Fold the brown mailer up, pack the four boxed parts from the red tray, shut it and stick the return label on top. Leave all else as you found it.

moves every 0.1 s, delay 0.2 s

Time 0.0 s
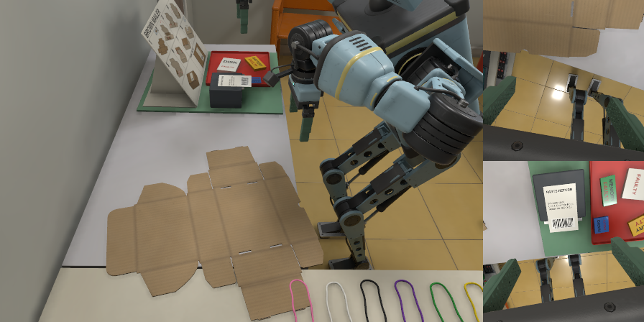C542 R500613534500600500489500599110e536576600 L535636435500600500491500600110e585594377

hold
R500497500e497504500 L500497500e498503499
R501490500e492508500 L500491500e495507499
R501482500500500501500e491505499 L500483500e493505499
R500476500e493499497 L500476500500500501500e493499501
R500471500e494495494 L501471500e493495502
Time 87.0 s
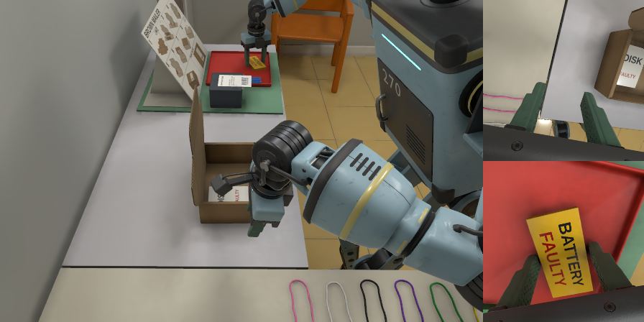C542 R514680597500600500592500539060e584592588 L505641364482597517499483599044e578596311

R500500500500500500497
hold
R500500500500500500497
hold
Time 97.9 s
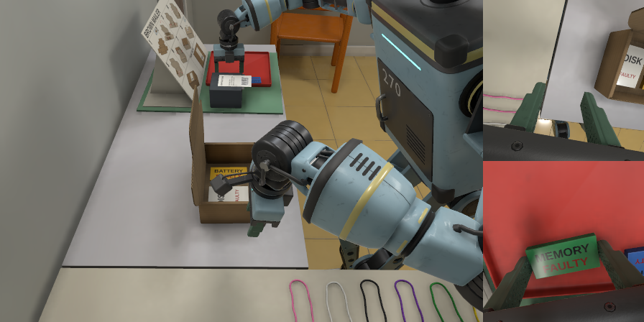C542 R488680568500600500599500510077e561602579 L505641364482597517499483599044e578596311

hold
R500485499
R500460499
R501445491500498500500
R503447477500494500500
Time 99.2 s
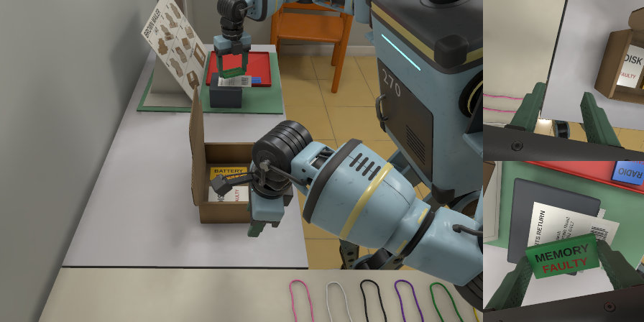C542 R493654524500600501587500549077e552598574 L505641364482597517499483599044e578596311

R507498438500482500500
R506497437500481500500
R506499437500481499500
R506499437499480500500
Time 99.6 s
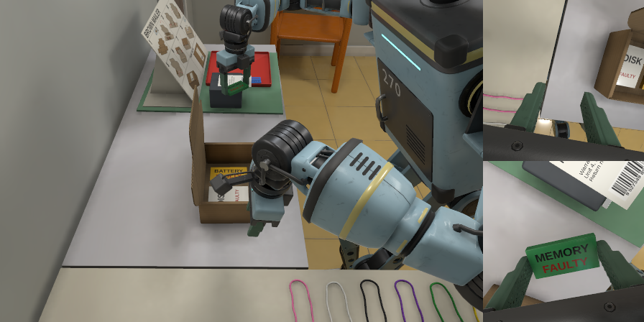C542 R496652497500600501571500571077e538600562 L505641364482597517499483599044e578596311

R506499437499479500500
R506500437500479500500
R503500437500480500500
R499500437500482500500
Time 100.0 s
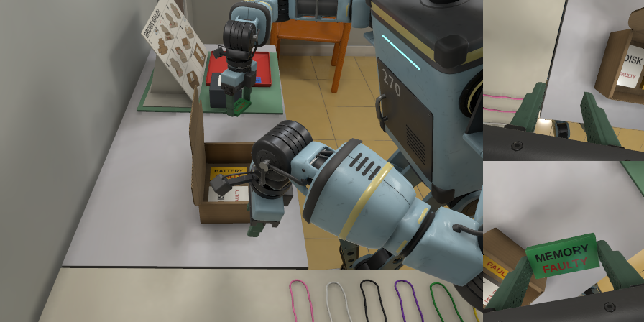C542 R499652470500600500546500589077e525603542 L505641364482597517499483599044e578596311

R494501438500483500500e483497442
R490502438499484500500
R488501438499485501500
R488501438500486501500
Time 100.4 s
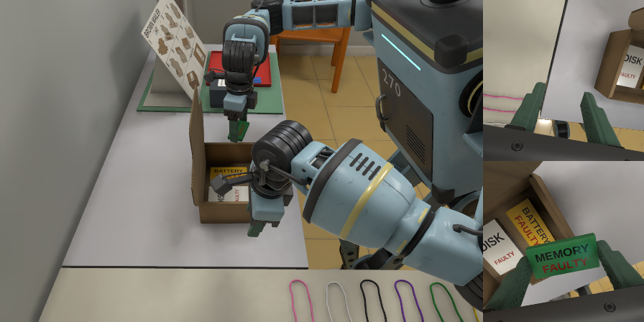C542 R497652442501600500521499598077e518602516 L505641364482597517499483599044e578596311

R488507442500487501500
R490518450499488500500
R493519467499492500500
R496510486
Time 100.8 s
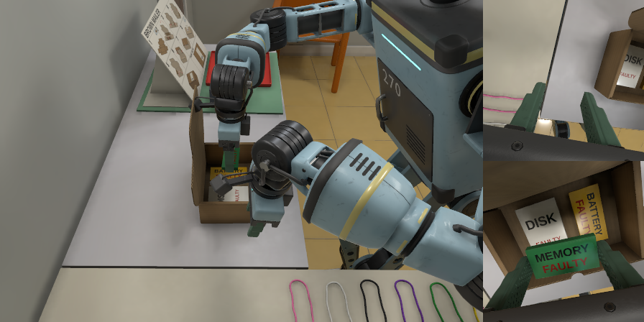C542 R493656417501600500501500600077e519602490 L505641364482597517499483599044e578596311

hold
hold
hold
R499522500
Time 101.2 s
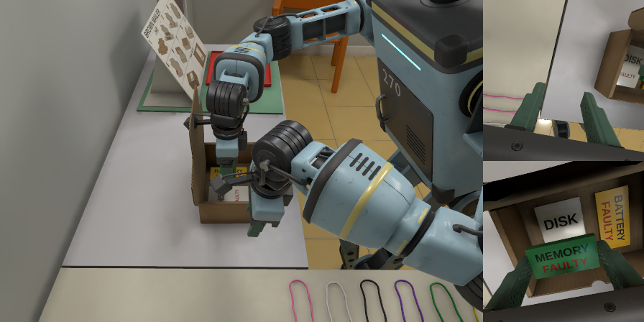C542 R492658414500600500498500600077e520603486 L505641364482597517499483599044e578596311

R499541500
R501543500
R500531500
R500523500
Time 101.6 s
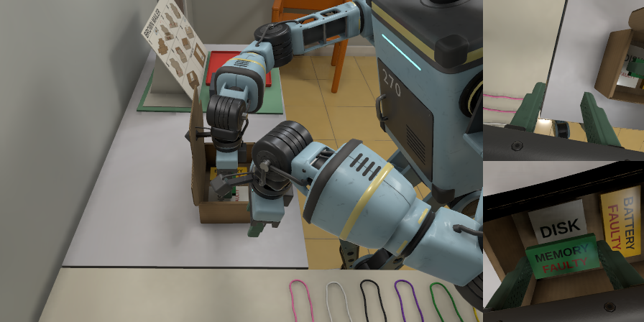C542 R492672414501600500498500600077e522609485 L505641364482597517499483599044e578596311

R500517500
R500509500
hold
hold
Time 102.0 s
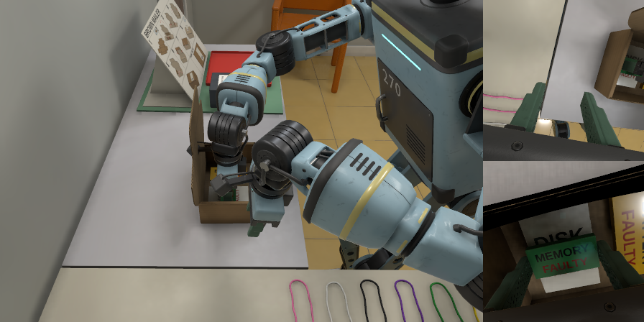C542 R492679414500600500498500600077e523613484 L505641364482597517499483599044e578596311

R500502501500500500511
hold
hold
hold
R500484500
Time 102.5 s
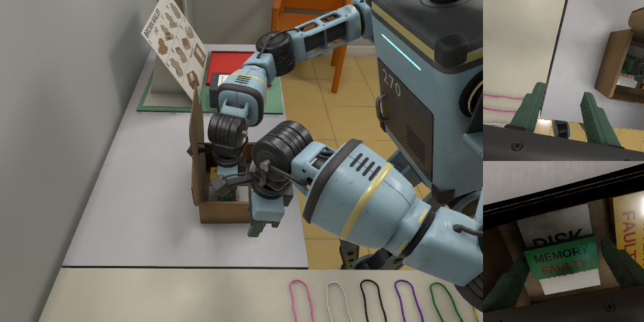C542 R492679414500600500498500600088e523613484 L505641364482597517499483599044e578596311

R500458499
R500441504500501500500
R503440513500503500500
R506455529500507500500
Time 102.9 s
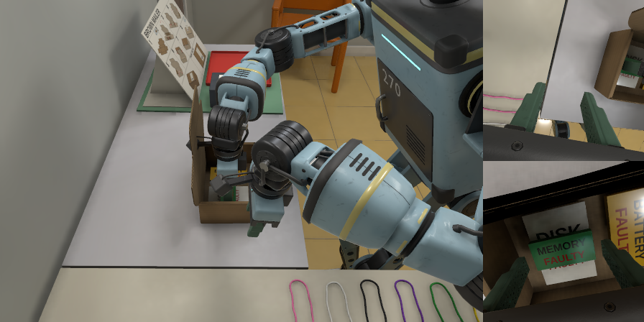C542 R492668414500600500498500600088e520606486 L505641364482597517499483599044e578596311

R510478548500512500500
R512494562500515499500
R512500566500516499500
R513501566500517499500
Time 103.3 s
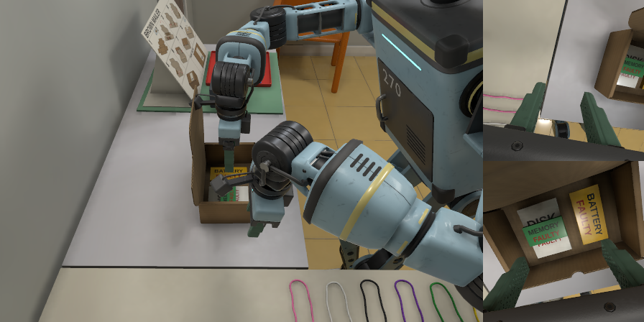C542 R495652429499600500511500599088e517601507 L505641364482597517499483598044e578596311

R513502565500517499500
R511502565501519499500
R510502566501521499500
R510502566500523499500
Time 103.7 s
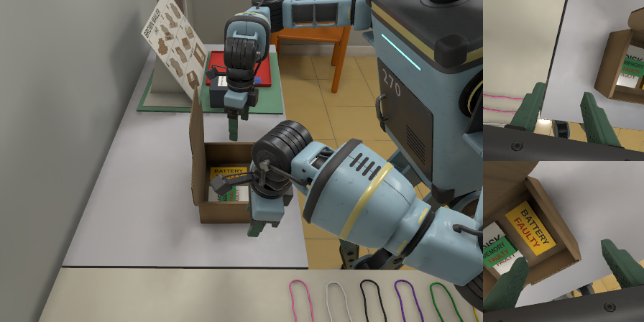C542 R500652458499600499536501593088e523602535 L505641364482597517499483598044e578596311

R509501566500524499500
R508501566500523499500
R508502565500521499500
R508503566501520500500
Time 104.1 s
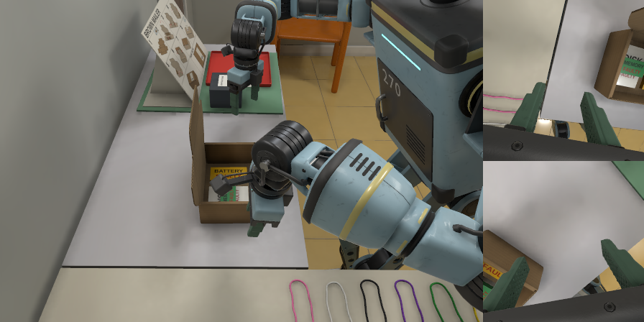C542 R503652486500600500565501576088e537601560 L505641364482597517499483598044e578596311

R508504565501519500500
R508504566500518500500
R509504565500517500500
R508503565501517500500
